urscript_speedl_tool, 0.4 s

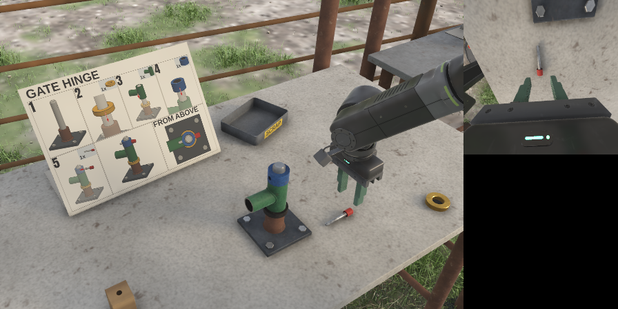R 262 671 706, 7 100 4, -53 0 85, 40. Camera 742, 0 62 78, 100 0 0

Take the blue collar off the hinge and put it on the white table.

speedl(in_tool([0.115, 0.042, -0.188, -0.01, 0.06, 0.01]), a=5)
rq_move(93)
